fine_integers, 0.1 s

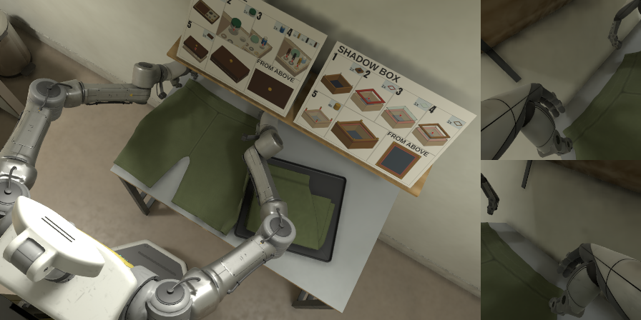R 823 -133 864, 17 23 -96, 94 25 22, 49, tips 13 18 134, 25 83 135, 6 84 135, -11 84 131. L 826 203 873, 25 -10 -96, -88 39 -27, 50, tips 13 -18 134, 25 -84 135, 7 -84 136, -12 -85 132. Base. Camera 140 -307 2322, 33 10 -94, 50 -86 8
82323,-13318,86428,-18711,-24734,-4523,4913,1325,1805,13394,2471,8322,13517,613,8354,13498,-1115,8379,13148,82625,20319,87349,-16185,24883,-3383,4991,1320,-1786,13411,2499,-8379,13538,675,-8414,13565,-1160,-8452,13160,0,0,0

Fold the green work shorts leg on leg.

82197,-13207,87920,-18719,-25466,-4944,5379,1325,1505,13394,2471,8622,13517,613,8654,13499,-1115,8679,13149,81338,20570,88855,-14556,25863,-4262,5428,1320,-1485,13411,2499,-8679,13538,675,-8714,13565,-1160,-8752,13160,-4,-3,1
